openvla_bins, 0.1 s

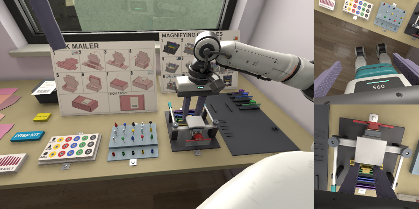R 124 50 516, 0 76 65, -100 6 -7, 33. L -151 -39 92, 0 76 64, 84 -35 42, 128. Base. Head -33 40. Camera 415, 0 -77 -64

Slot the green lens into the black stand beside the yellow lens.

128 122 124 128 128 128 65 128 128 128 128 128 128 255 128 128 128 128 128
